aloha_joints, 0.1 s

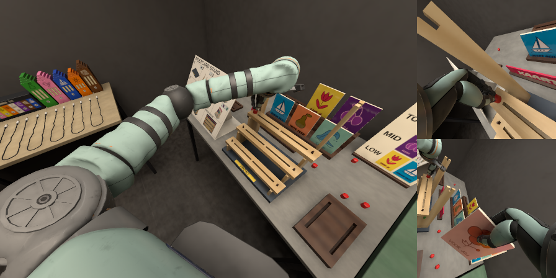R joints 90 108 -54 117 122 -74 45, 450 -330 420, 16 5 -99, 95 25 17, 3, tips 13 31 105, 21 46 106, 6 47 106. L joints 84 29 -58 76 89 -132 140, 615 99 213, 1 0 -100, -76 -65 -1, 0, tips 13 -34 104, 20 -41 105, 5 -42 104. Torso joints 252. Base. Head 28 44. Camera 125 37 574, 55 34 -77, 47 -88 -6
[1.470, 0.515, -1.005, 1.320, 1.546, -2.295, 2.452, 0.00, 0.013, -0.034, 0.104, 0.020, -0.041, 0.105, 0.005, -0.042, 0.104, 1.568, 1.879, -0.942, 2.043, 2.132, -1.296, 0.789, 0.04, 0.013, 0.031, 0.105, 0.021, 0.046, 0.106, 0.006, 0.047, 0.106, 0.252, 0.000, 0.000, 0.000, 0.489, 0.772]

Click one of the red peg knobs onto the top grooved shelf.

[1.501, 0.520, -0.997, 1.317, 1.592, -2.332, 2.465, 0.13, 0.013, -0.024, 0.105, 0.021, -0.053, 0.106, 0.005, -0.054, 0.106, 1.568, 1.880, -0.941, 2.044, 2.133, -1.295, 0.788, 0.00, 0.014, 0.035, 0.104, 0.020, 0.044, 0.105, 0.006, 0.045, 0.105, 0.252, 0.000, 0.000, 0.000, 0.487, 0.772]
